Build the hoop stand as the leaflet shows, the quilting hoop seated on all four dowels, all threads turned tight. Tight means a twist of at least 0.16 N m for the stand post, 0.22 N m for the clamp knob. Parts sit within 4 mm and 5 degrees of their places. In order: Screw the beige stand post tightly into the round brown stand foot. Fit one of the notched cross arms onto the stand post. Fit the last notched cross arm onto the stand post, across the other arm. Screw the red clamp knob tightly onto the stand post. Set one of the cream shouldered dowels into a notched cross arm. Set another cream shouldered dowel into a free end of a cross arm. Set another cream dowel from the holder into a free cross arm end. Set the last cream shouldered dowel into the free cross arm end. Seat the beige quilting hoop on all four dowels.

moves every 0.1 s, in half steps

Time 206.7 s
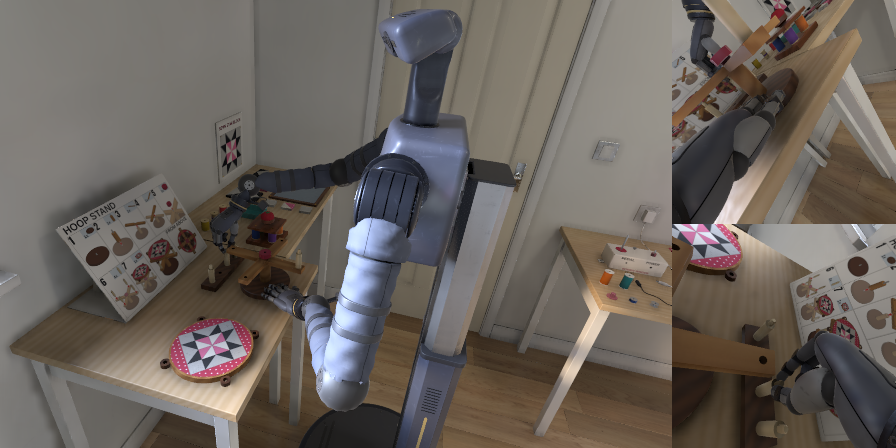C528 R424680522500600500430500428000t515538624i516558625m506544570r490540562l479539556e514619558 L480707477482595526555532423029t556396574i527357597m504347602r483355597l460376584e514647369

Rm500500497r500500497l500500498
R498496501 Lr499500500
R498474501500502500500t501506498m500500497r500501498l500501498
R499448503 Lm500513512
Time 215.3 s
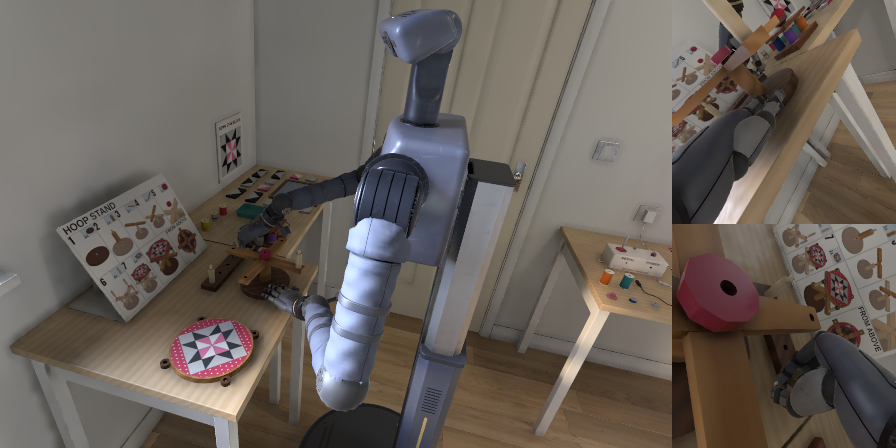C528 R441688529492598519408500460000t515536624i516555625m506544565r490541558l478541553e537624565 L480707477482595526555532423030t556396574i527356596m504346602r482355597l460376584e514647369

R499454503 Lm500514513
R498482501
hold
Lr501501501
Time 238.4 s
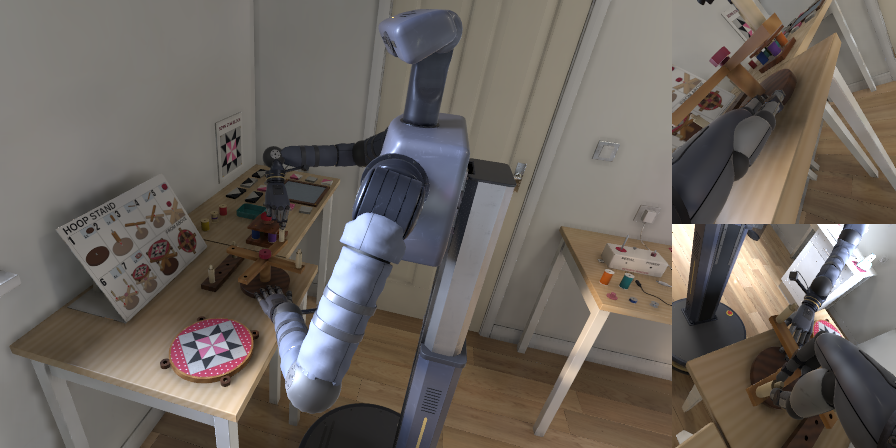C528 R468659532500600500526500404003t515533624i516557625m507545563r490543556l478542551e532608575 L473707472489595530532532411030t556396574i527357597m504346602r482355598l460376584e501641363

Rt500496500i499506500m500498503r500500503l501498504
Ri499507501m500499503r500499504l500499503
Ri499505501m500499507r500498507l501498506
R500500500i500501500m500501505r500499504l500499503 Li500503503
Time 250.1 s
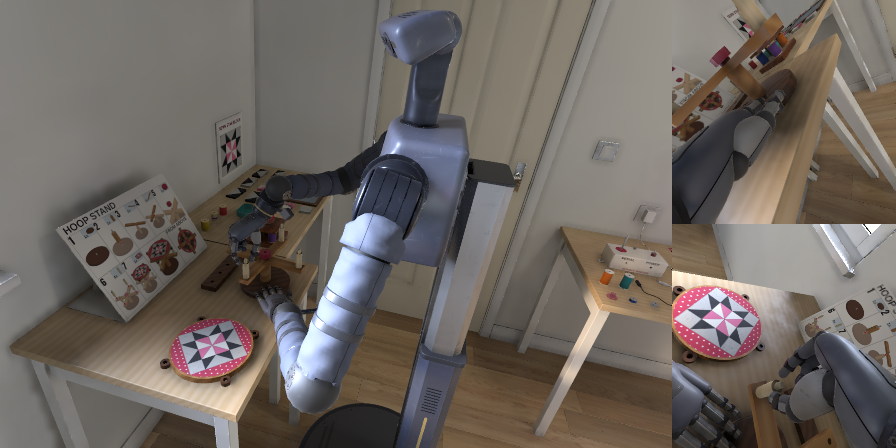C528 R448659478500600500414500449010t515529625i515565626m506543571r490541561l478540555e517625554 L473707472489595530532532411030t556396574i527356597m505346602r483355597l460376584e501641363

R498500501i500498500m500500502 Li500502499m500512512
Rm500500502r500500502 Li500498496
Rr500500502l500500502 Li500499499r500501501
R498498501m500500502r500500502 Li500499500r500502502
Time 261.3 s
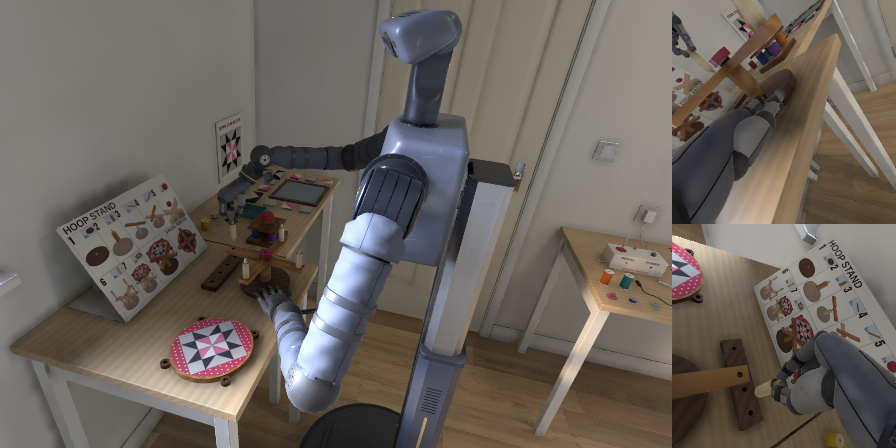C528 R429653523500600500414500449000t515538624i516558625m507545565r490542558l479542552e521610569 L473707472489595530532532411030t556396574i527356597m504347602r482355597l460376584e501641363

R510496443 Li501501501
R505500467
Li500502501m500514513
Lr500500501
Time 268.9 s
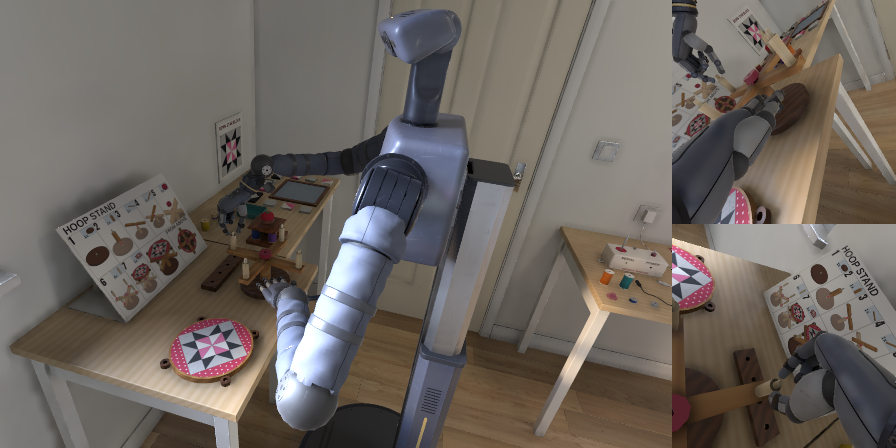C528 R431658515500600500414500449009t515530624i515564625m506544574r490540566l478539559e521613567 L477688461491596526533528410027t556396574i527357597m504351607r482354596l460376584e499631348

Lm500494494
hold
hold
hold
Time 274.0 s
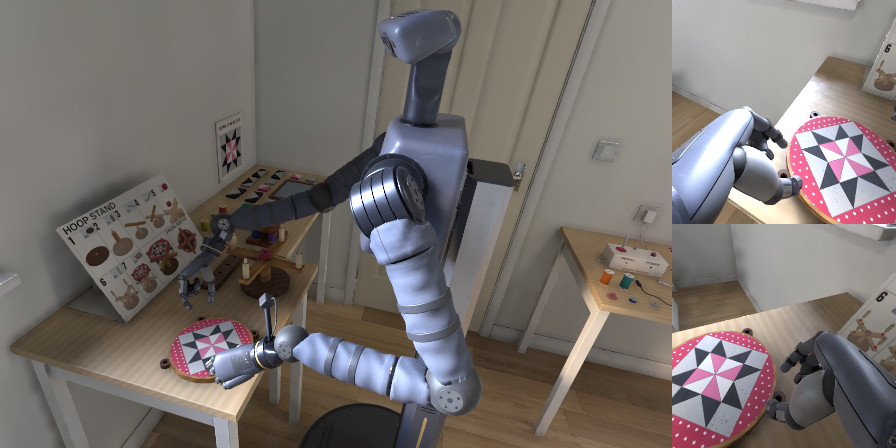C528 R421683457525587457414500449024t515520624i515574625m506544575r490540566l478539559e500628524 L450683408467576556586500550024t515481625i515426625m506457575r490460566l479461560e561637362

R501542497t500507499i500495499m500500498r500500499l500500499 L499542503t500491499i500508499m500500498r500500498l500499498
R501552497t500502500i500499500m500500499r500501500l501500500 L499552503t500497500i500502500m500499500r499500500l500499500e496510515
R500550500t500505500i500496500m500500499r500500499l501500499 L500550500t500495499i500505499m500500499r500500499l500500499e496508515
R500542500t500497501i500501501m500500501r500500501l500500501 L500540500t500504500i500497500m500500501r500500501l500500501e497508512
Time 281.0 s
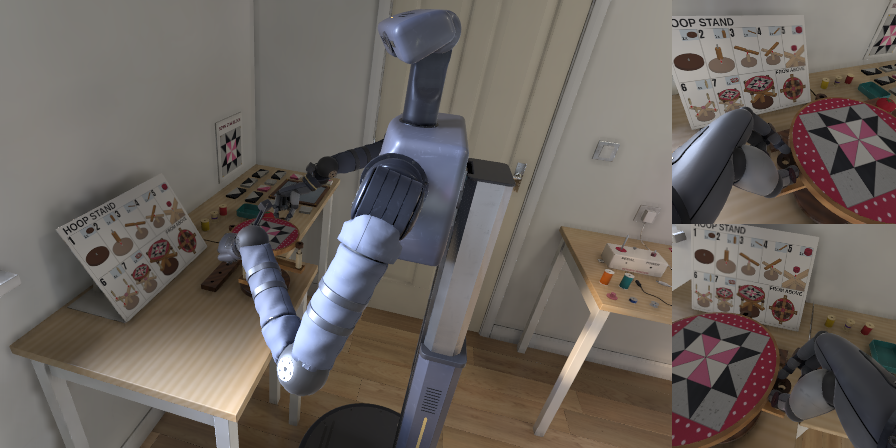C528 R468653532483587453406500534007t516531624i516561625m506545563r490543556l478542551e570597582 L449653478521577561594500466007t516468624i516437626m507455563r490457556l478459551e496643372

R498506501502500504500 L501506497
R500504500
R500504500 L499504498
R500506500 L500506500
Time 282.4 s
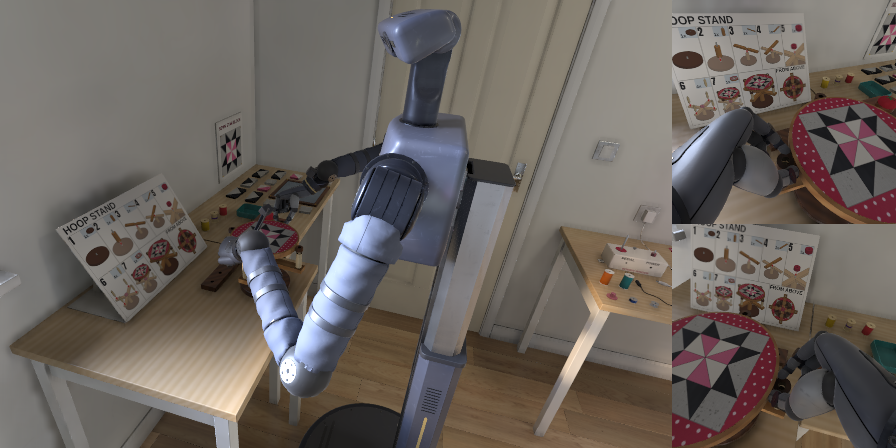C528 R467656532482587453406498534007t516531625i516561625m506545563r490543556l478542551e570599581 L449656478521577561594502466007t516468624i515437625m507455563r490457556l478459551e498643372

R500508500 L501508497
R500508500 L499510498
R500508500 L500508500
L500504500
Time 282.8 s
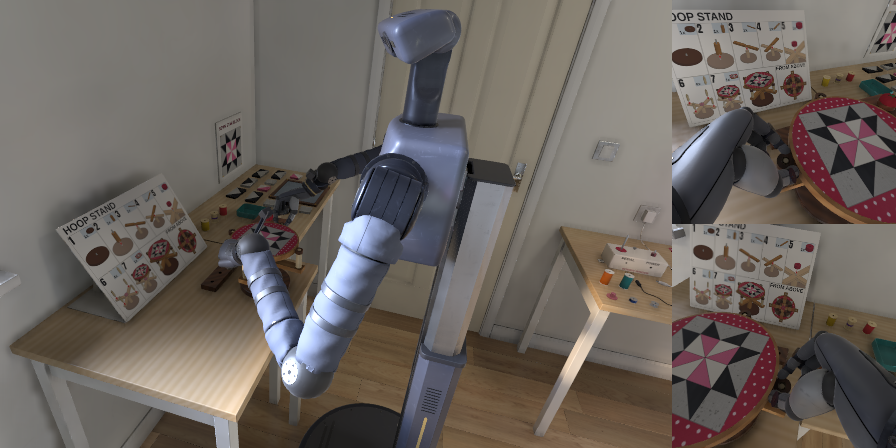C528 R467658532482587453406498534007t516531625i516561625m506545563r490543556l478542551e570601581 L449658478520577561594502466007t516468624i515437625m507455563r490457556l478459551e498644371

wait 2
Rt502506498i501494498 Lt501495499i501505499
Rt500499500i500499500 Lt500499500i500501500
Rt500498500i500501500 Lt500502500i500499500
Rt500498500i500503500 Lt500503500i500497500
Rt500497500i500504500 Lt500504500i500496500
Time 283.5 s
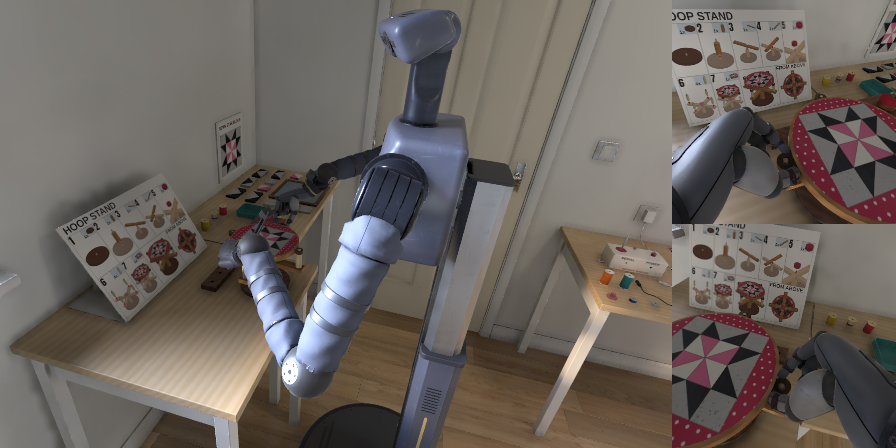C528 R467658532482587453406498534011t516528625i516564626m506545563r490543556l478542551e570601581 L449658478520577561594502466011t516471624i515435625m507455563r490457556l478459551e499644371

Rt500493500i500508500m500500502r500499502l500499501 Lt500507500i500494500m500500502r500501502l500501502
R500500500m500500506r500498504l501498505 Lm500501506r500502505l501503503
Rt499496500i499504500r500499503l500499503 Lm500500506r500501504l501502505
Rm500500506r500499506l501498503 Lm500500506r500503504
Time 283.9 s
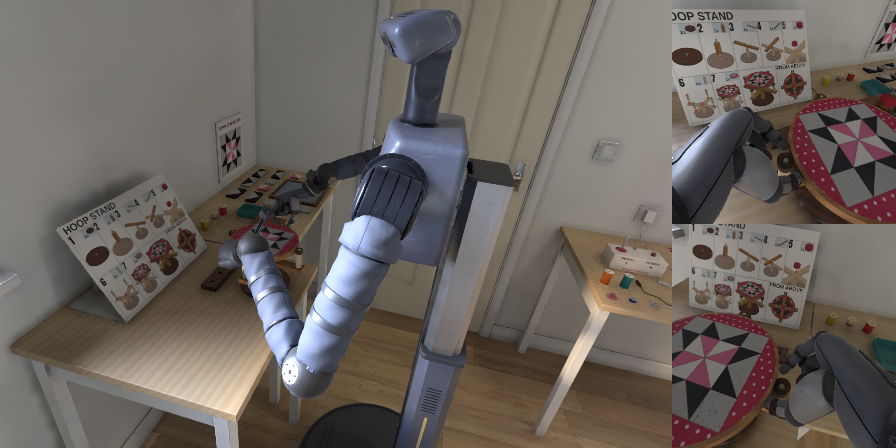C528 R467658532481587453406498534021t516522625i516571626m506544568r490541560l478540554e570601581 L449658478520577561594502466019t516477624i515429625m507456568r490458560l479461554e499644371

Rm500499505r500499505l501498503 Lm500501505r500502504l500500503
Rm500500502r500499505
Rm500500502r500500502l500500502 Lm500500502r500500502l500500502
Rm500500502r500500502 Lm500500502r500500502
Rl500500501 Ll500500502
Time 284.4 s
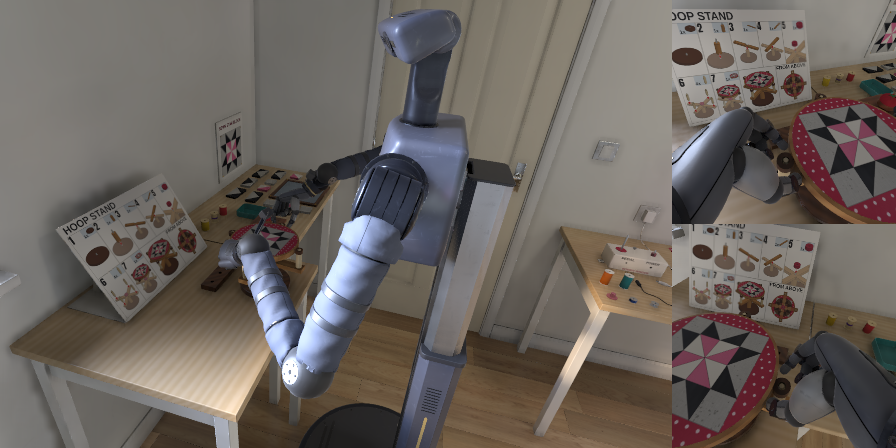C528 R467658532481587453406498534021t515522625i515571626m507544573r490540566l479539558e570601581 L449658478520577561594502466020t516478624i515429625m507457574r490460565l478461558e499644371

Rl500500502
Lr500499501
R500486500 L499486498
R499462503 L499460494e480490494
R481458517496504502500 L489454470500502500500
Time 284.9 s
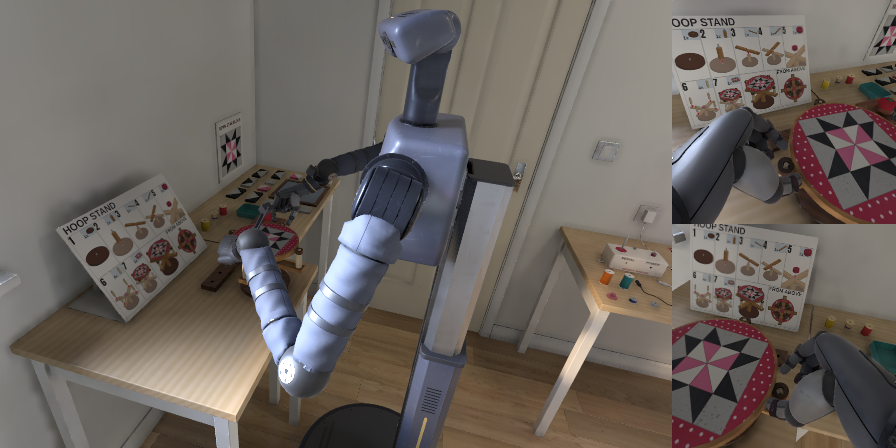C528 R467653533481586453406498534021t515522625i515571626m507544574r490540566l479539560e570598582 L448653477520577561594502466020t516478624i515429625m507457574r490460566l478461560e497643371

R455480541490510502500 L478476433500504500500
R437502560485516505500 L467498405500504500500
R427512569483518507500 L463508396500506500500
R432514564485516506500 L463508396499506498500
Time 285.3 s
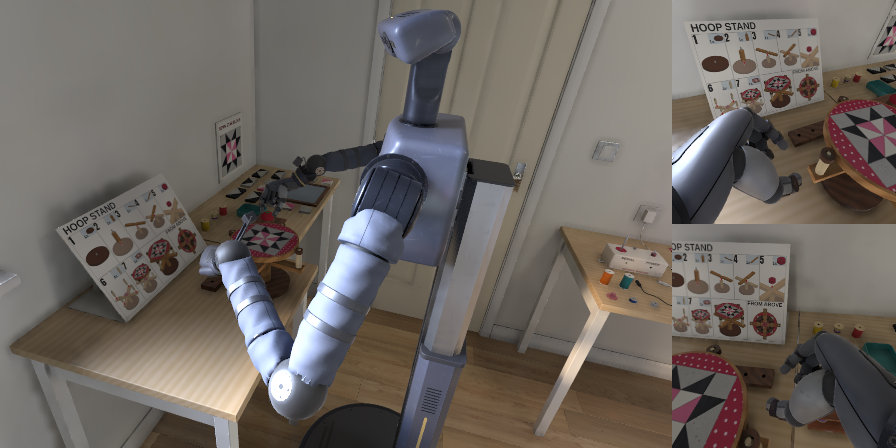C528 R455653543474581448410499543021t515522625i515571626m507544574r490540566l479539560e566601581 L443652460522577560593502464020t516478624i515429625m507457574r490460566l478461560e495634355

R443514555486514504500 L463508396499506498500t499500500
R462508538491510504500 L465508395
R484504518 L465508395499504498500
L468506402499506498500
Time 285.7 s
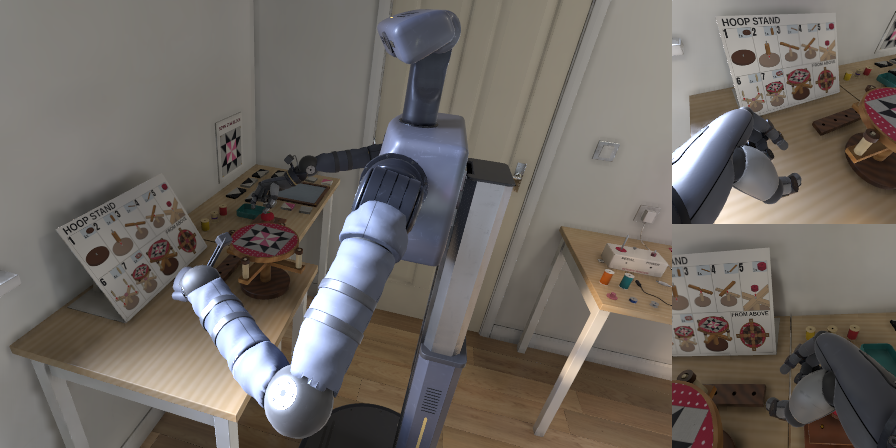C528 R446655552468576444413500549021t515522625i515571626m507544574r490540566l479539560e561605580 L434654435525577559592500460020t515478624i515429625m507457574r490460566l478461560e496619338

L472506416
R500500500 L482504443502504499500
L491502475
L498500496500500500500
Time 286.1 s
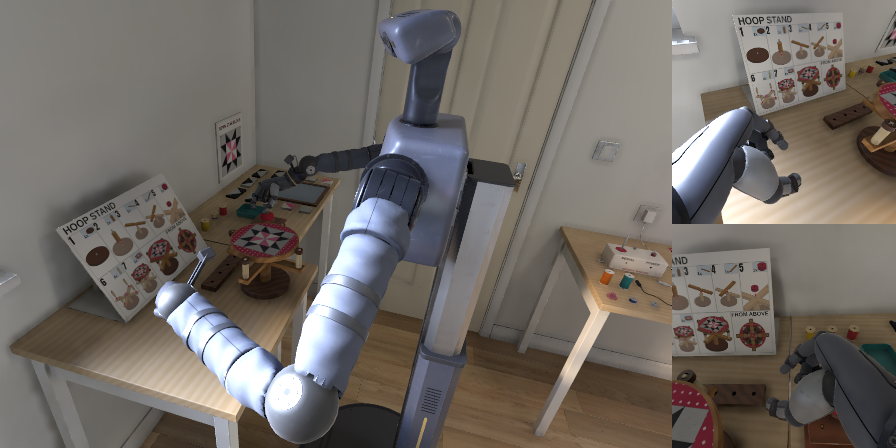C528 R446655552468577444413499549021t515522625i515571626m507544574r490540566l479539560e561605580 L431655425527576559591501458020t515478624i515429625m507457574r490460566l478461560e498612332

hold
hold
hold
hold
hold
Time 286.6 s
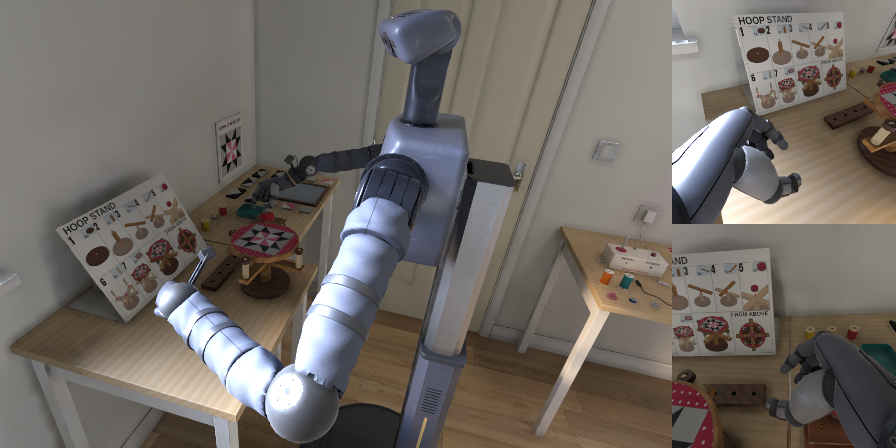C528 R446655552468577444413499549021t515522625i515571626m507544574r490540566l479539560e561605580 L431655425526577559591500458020t515478624i515429625m507457574r490460566l478461560e498612332

hold
hold
L500500500
hold
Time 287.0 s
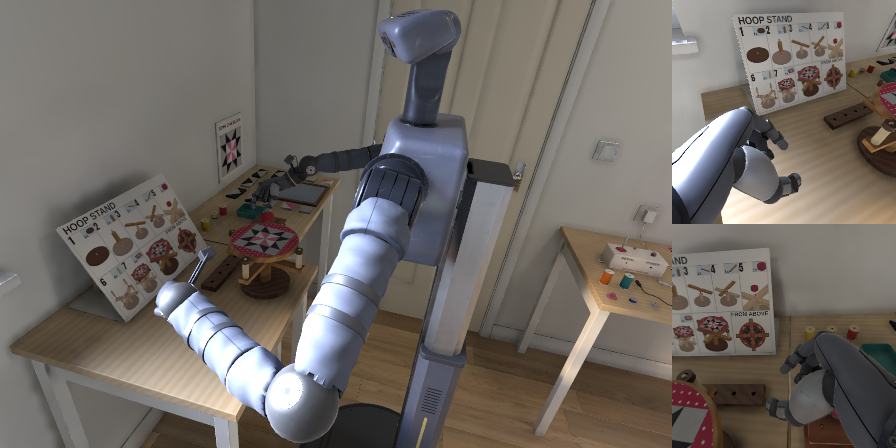C528 R446655552468577444413499549021t515522625i515571626m507544574r490540566l479539560e561605580 L431655426526577559591500458020t515478624i515429625m507457574r490460566l478461560e498612332

hold
hold
hold
hold
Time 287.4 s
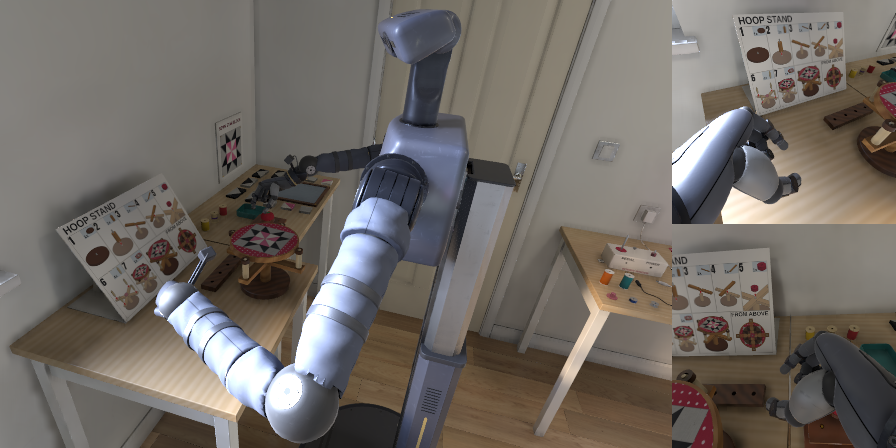C528 R446655552468577444413499549021t515522625i515571626m507544574r490540566l479539560e561605580 L431655426526577559591500458020t515478624i515429625m507457574r490460566l478461560e498612332

done
